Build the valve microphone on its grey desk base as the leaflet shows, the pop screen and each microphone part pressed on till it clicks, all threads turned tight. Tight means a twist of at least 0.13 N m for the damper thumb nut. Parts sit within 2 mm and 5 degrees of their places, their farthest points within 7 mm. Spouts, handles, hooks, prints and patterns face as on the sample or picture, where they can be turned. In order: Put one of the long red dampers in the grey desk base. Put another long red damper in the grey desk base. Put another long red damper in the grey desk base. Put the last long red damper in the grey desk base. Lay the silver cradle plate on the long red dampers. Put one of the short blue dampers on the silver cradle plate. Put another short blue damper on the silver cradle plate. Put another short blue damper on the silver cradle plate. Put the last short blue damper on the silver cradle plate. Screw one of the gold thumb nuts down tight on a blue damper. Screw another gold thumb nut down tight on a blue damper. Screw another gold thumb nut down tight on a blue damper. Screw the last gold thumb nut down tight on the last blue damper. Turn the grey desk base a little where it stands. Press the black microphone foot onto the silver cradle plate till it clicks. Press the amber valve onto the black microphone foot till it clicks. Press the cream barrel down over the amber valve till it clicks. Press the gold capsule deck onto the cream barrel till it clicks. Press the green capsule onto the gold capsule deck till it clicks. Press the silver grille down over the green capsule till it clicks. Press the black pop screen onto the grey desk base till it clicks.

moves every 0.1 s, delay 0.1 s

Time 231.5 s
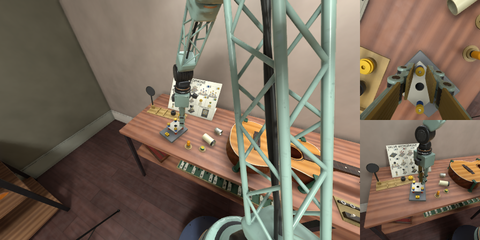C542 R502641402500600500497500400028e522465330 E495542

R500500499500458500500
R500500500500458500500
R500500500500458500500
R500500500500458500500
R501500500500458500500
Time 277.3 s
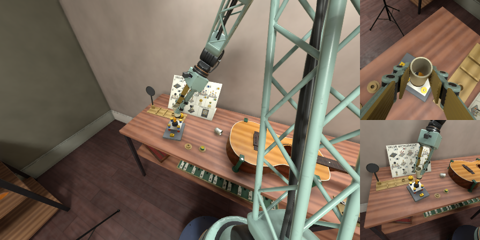C542 R493612404448584488477499597042e542460325 E495542

R495506503499497508500
R499505500
hold
R500501500500500499500
hold
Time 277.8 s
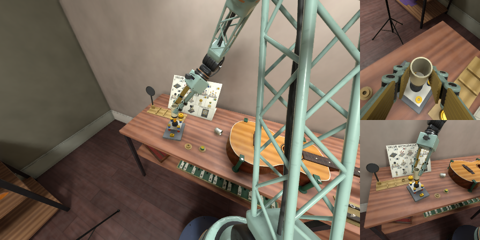C542 R491614405440579484472498596042e544466334 E495542

hold
R500502500
R500509500
R500517500
R500524500
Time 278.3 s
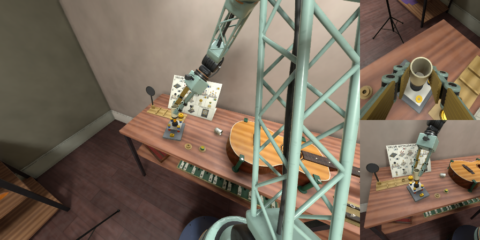C542 R491617406441579484472499596042e544466335 E495542

R500526500
R500522501
R500515500
R501506500
hold
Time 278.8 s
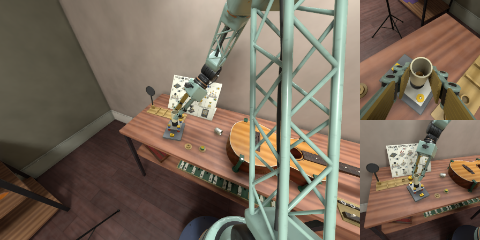C542 R491627406440579483472499596042e544472342 E495542

hold
hold
R500502500
R500504500
R499505500
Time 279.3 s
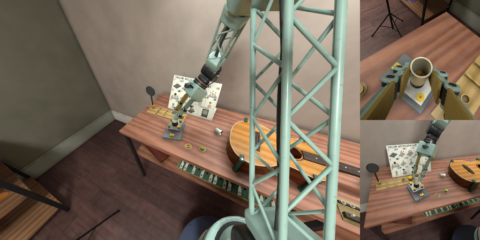C542 R491628406441579484472499596042e544472342 E495542

R500504499
R500503500
hold
hold
R500506500
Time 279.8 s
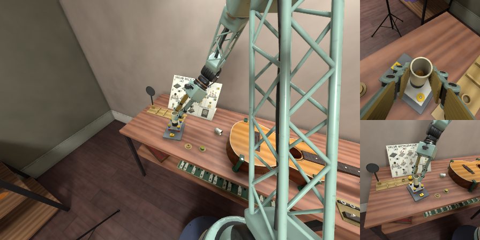C542 R491629406441579483472499596042e544472343 E495542

R500509500
R499512500
R498514499500500498500
R497514499
R497516499501500497500
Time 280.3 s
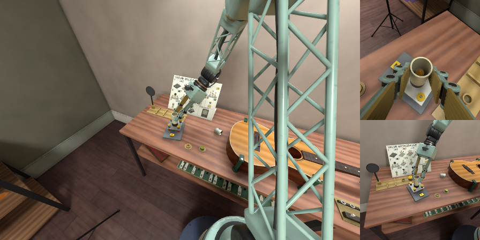C542 R491631406440579483472499596042e544473345 E495542

R497517499
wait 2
R498513499
R498508500500500498500
R499504500500500499500
R499500500
hold
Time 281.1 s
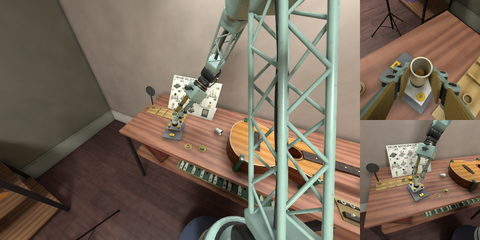C542 R491630406440578483472499596041e544473344 E495542

R500499500
hold
hold
R500500500500500500515
hold
hold
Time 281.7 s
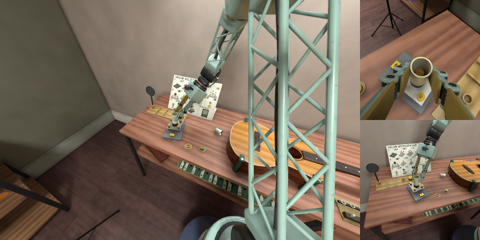C542 R491631406441579483472499596041e544473344 E495542

hold
hold
hold
hold
hold
R500491500
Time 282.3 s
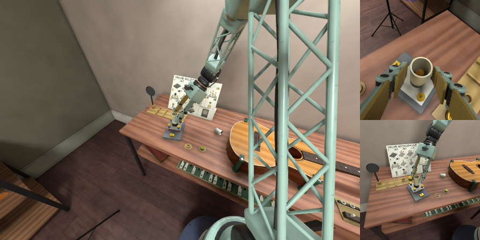C542 R491630406441579483472499596057e544473344 E495542

R500480500
R500465500
R501459504501500498500
R505469520503500488500
R510487540506500478500
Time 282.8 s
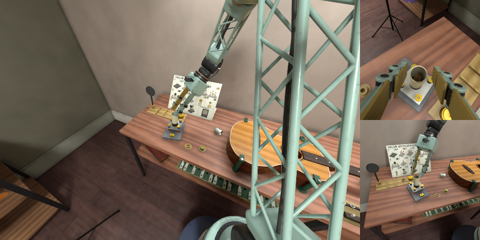C542 R492615409446583486472499596057e542466334 E495542

R512502552507500472500
R514508553509500471500
R512517550509500472500
R510527544509500476500
R507538532507500482500
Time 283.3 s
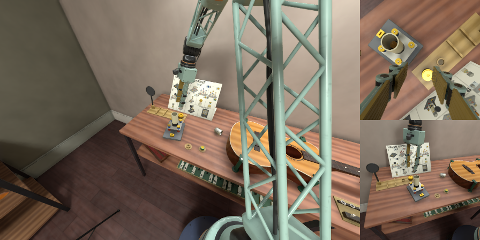C542 R498619431485599494471501596057e531470338 E495542

R504544519506500488500
R502546509
R501544503503500497500
R501536501
R500526500
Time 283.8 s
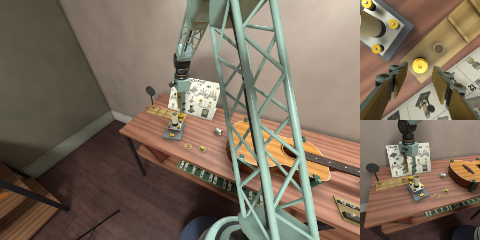C542 R500642439500600499471501596057e522482351 E495542

R501512500
hold
hold
hold
R500507499
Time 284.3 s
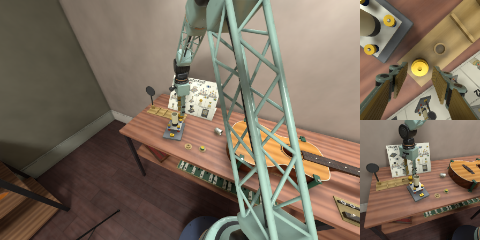C542 R500645439500600500471500596057e521483352 E495542

R500514499
R499518500
R500514500
R500508500
hold
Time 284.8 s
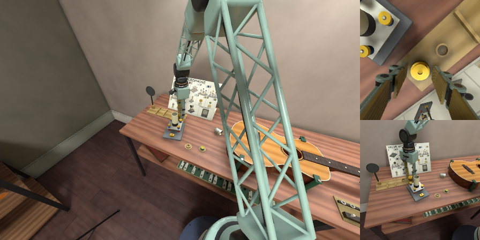C542 R500651438500600500471500596057e520485355 E495542

hold
R500500500
R500500500500500500460
R500500500500500500460
R500500500500500500460
R500500500500500500460
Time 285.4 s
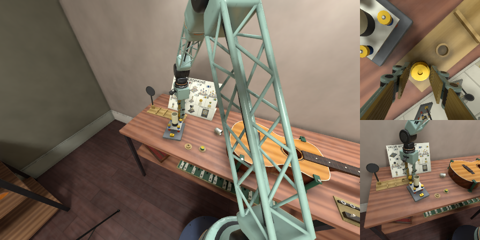C542 R500652439500600500471500596042e520486355 E495542

R500500500500500500490
R500500500500500500490
R500500500500500500490
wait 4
R500491500
R500480500
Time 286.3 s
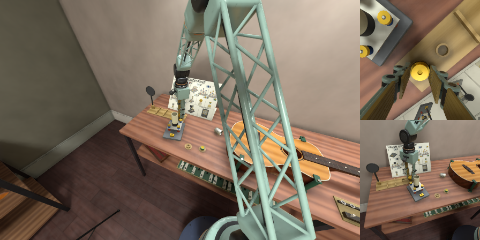C542 R500651438500600500471500596041e521485355 E495542

R500463500
R500452500500501500500
R498445494500505500500
R496447488499512500500
R492455477499523500500
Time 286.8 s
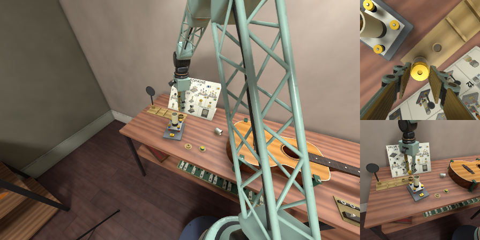C542 R500632438500600501474499597041e523476346 E495542

R489464468499532500500
R487474462499537500500
R487481461499538500500
R487487461498538500500
R487491461498538500500
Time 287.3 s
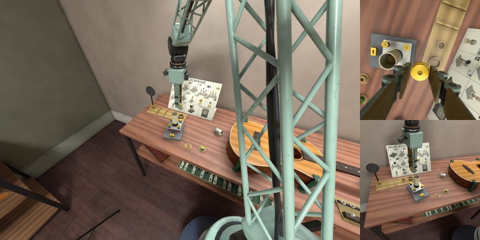C542 R495615422500600502529498596041e523463327 E495542

R488494462498538500500
R491501471498529501500
R494508482498518501500
R497511493498508501500
R499507497
